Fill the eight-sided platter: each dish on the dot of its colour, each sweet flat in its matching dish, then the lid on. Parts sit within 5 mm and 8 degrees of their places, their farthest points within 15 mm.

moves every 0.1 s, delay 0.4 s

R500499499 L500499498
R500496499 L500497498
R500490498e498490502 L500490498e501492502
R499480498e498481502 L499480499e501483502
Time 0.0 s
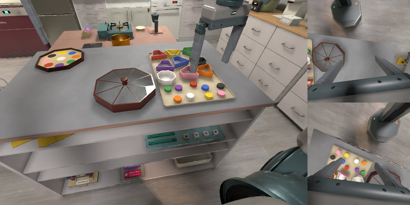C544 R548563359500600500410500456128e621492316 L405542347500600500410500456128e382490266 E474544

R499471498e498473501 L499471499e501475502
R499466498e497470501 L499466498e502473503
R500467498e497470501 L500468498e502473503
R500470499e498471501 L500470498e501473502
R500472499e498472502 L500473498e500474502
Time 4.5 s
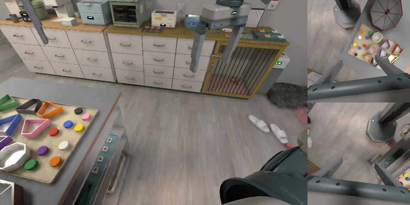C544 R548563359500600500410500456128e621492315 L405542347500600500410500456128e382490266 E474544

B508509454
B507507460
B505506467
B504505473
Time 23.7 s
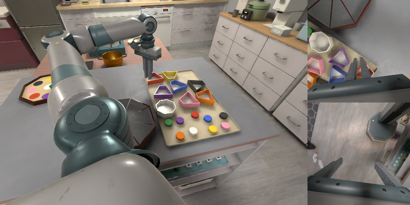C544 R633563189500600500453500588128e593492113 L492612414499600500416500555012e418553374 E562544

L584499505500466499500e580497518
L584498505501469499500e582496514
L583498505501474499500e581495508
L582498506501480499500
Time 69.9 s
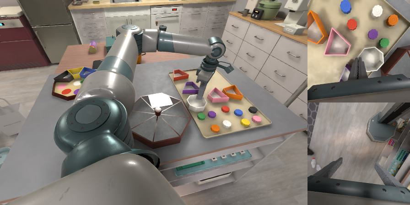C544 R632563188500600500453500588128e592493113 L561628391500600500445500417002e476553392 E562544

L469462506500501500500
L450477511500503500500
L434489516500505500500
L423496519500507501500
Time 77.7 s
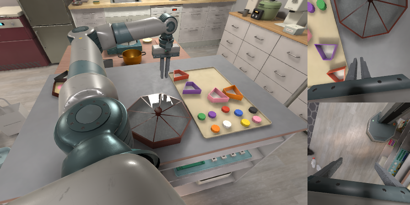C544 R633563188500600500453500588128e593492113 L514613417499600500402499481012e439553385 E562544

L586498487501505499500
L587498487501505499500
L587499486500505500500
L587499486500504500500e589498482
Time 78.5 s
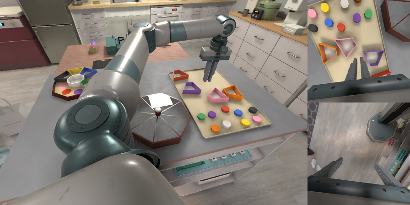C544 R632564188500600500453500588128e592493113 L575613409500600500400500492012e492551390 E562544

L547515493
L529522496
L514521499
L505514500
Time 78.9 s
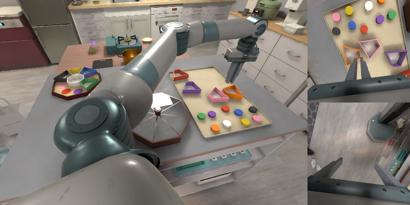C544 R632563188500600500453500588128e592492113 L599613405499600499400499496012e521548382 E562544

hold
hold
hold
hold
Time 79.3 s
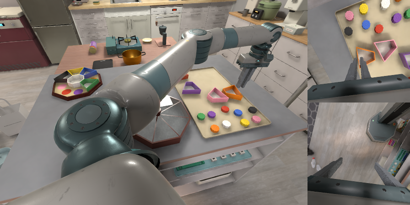C543 R632564188500600500453500588128e592493113 L615619403499600500400499496012e535552374 E562544

hold
L498499500
L497499501
hold
hold
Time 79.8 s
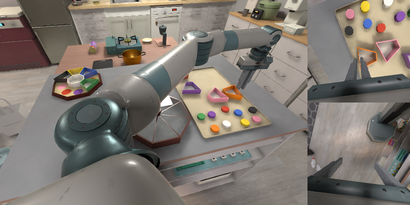C543 R632564188500600500453500588128e592493113 L616621403500600500400500496012e536553373 E562544

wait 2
L499505499
L498510499500501500500
L498515499
L499516500
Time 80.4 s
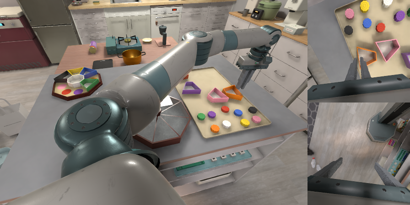C543 R632564188500600500453500588128e592493113 L616621403500600500400500496012e535553374 E562544

L499514500
L499512499
hold
hold
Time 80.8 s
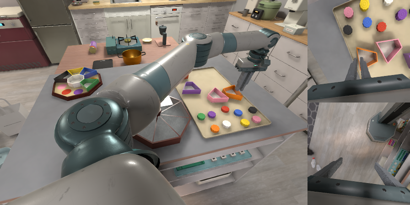C543 R632564188500600500453500588128e592493113 L616624403500600500400500497012e535555374 E562544

hold
L498499500500499500496
hold
L499499500500500500497
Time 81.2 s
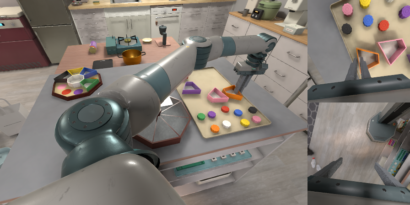C544 R632564188500600500453500588128e592493113 L616628403500600500400500497012e536557373 E562544

hold
hold
hold
L499490499500500499497
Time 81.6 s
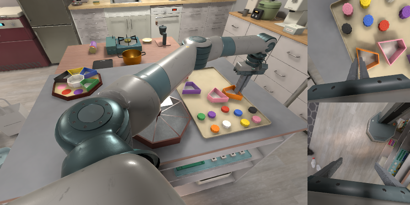C543 R632564188500600500453500588128e592493113 L616628403500600500400500496002e536557373 E562544

L498479500
L497462500
L494452500500500500504
L484453502
L472461504500499501500
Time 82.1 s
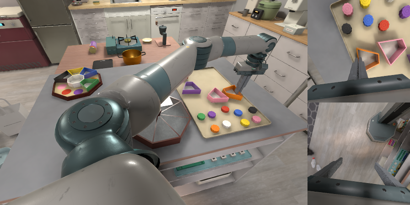C543 R632564188500600500453500588128e592493113 L616628403500600500400500497002e536557373 E562544

L453476509e453488524
L438488512500498500500
L425496514499497500500
L419498514499496500500
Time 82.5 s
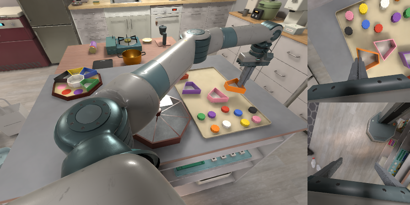C543 R632564188500600500453500588128e592493113 L615615403501600500400501497002e533551375 E562544

L416499515499495500500
L415499515499495501500e420502517
L415499515499495501500
L416499515499495501500
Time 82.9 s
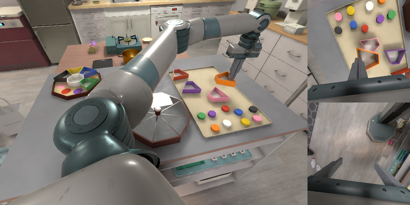C544 R632562188500600500453500588128e591492113 L597608407501600501400501495002e514547384 E562544

L416500515499495501500
L416500515499495501500
L416499515500495501500
L416499515500495500500
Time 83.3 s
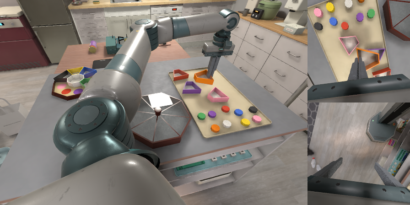C544 R632563188500600500453500588128e592493113 L570608412501600501401501489002e487548391 E562544

L416499515500495500500
L417499515500495500500
L417498515500495501500
L417498515500495501500
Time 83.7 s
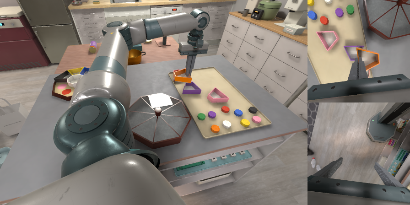C544 R632564188500600500453500588128e592493113 L543609417500600500401500483002e462551391 E562544

L417499514500496501500
L417499514500495501500
Re501499502 L417498514500495500500e452506473
L417498515500495500500
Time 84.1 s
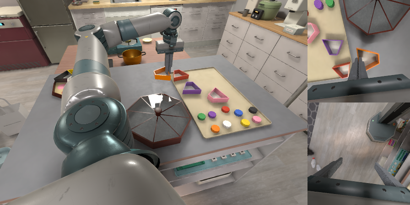C544 R632563188500600500453500588128e593493113 L519609421501600500402501479002e439552385 E562544

L417499515500495500500
L417499515500495501500
L417499514500495501500
L417498514500495501500e473504477
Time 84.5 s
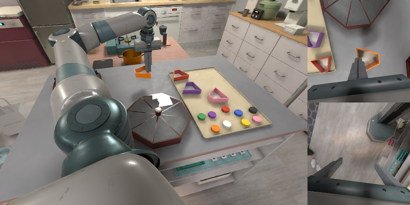C544 R632563188500600500453500588128e593493113 L488609427500600500404500473002e421553376 E562544

L417498514501496501500e476504479
L418498515501496501500e480505481
L418499514501497501500
L421500514500497501500
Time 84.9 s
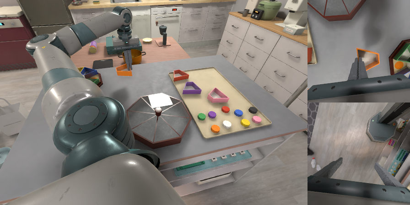C544 R633563189500600500453500588128e593493113 L461609432501600500405501467002e408554367 E562544

L431503511
L445508509
L463515506
L478519503
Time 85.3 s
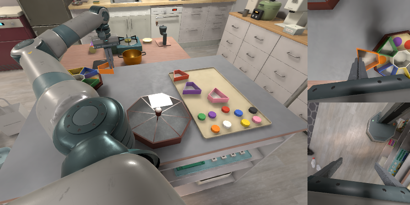C544 R633564189500600500453500588128e593493113 L434609437501600500407501463002e401556360 E562544

L490515501
L496508500
hold
hold
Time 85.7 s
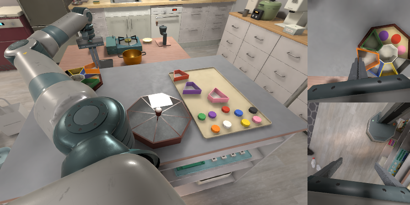C544 R633563189500600500453500588128e593493113 L416611440501600499408500461002e399555358 E562544

hold
hold
hold
L501498498
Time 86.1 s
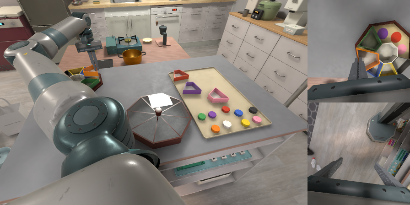C544 R633563189500600500453500588128e593493113 L412616441500600500408500462002e398556358 E562544

hold
L501497498
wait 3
L500504498
L499509498
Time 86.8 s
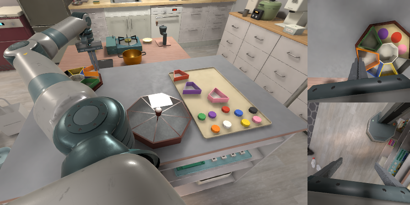C544 R633564189500600500453500588128e593493113 L412616441500600500408500462002e398556358 E562544

L498513498
L497514498
L496514497
L496514497
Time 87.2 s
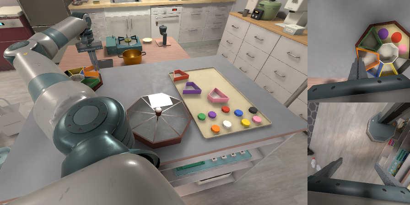C544 R633564189500600500453500588128e593493113 L412617441500600500408500462002e398556358 E562544

L497513498
L499513498
L500510499
L500508499
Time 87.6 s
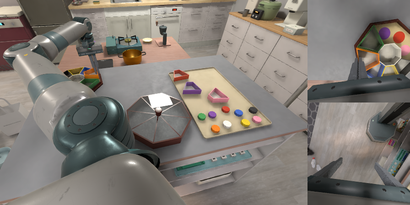C544 R633563189500600500453500588128e593493113 L411622441500600500408500461002e398557357 E562544

hold
L499501499
hold
hold
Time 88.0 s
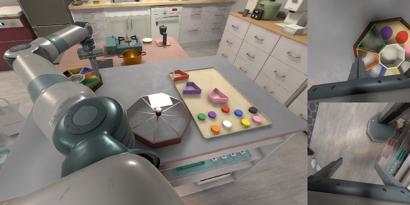C544 R633564189500600500453500588128e593493113 L411626441500600500408500462002e398558357 E562544

hold
hold
L499500498
Le500504500
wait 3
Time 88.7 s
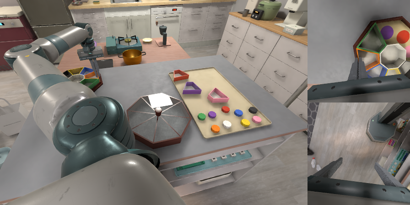C543 R633564189500600500453500588128e593493114 L411627441500600500408500462002e398558357 E562544

hold
L499500499500500500510
hold
hold
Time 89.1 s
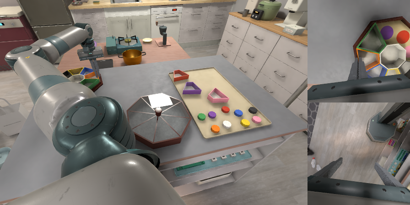C543 R633564189500600500453500588128e593493114 L411627441500600500408500461002e398559357 E562544

hold
L500496499
L500488498
L501479498
L505468497500501500500
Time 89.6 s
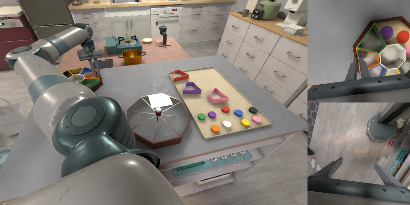C544 R633564189500600500453500588128e593493113 L411628441500600500408500461012e398559357 E562544

L512461495500503500500
L527466492500507500500
L543476488500511500500
L560488483500520500500e503500503
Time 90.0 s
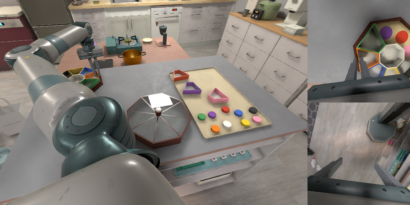C544 R633564189500600500453500588128e593493113 L411626441500600500408500462012e398559357 E562544

L572494480500528500500e507503507
L579497477500534499500
L581498476500537499500
L581499476500538499500
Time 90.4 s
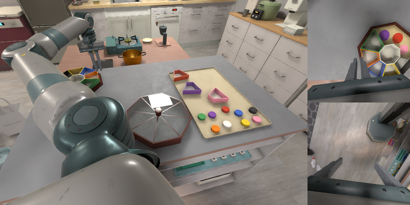C543 R633564189500600500453500588128e593493114 L416615439500600500406500466012e398556357 E562544

L582499476499538499500
L582499476499538499500e529497526
L583499476499538500500e535499528
L582499477500538499500
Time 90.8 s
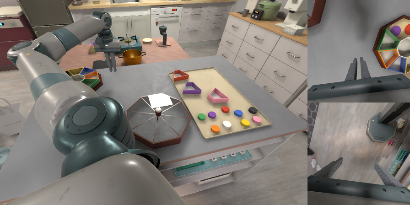C544 R633564189500600500453500588128e593493113 L443613432500600501400500501012e400556359 E562544

L582499477500538499500
L581499477500538499500
L582499476500538500500
L582498476500537500500
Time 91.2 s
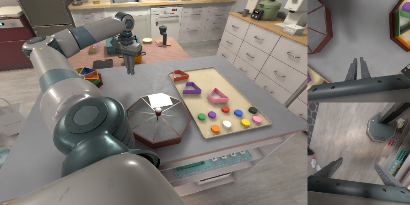C543 R633564189500600500453500588128e593493113 L470613425500600500410500544012e409555367 E562544

L582498476499537499500
L582499477499537499500
L581499477500536499500
L580499477500531499500e570495519
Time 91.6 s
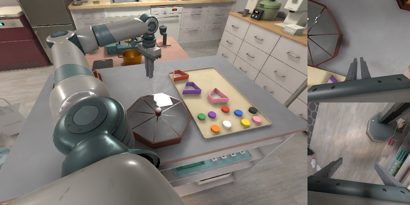C544 R633564189500600500453500588128e593493113 L497613418500600500437500578012e423554377 E562544

L577500478500525500500e568494515
L567504481500516500500
L554510484
L536517489
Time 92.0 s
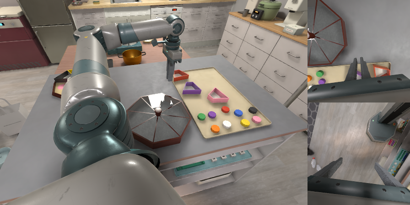C544 R632564188500600500453500588128e593493113 L521613412500600499470500595012e443552386 E562544

L519521494
L508517497
hold
hold
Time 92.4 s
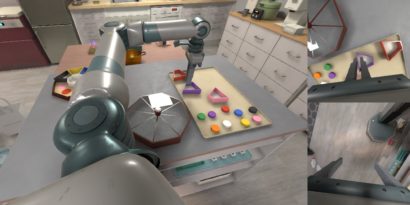C544 R632563188500600500453500588128e592492113 L547614405499600499497501600012e464550391 E562544

hold
hold
hold
L499505500
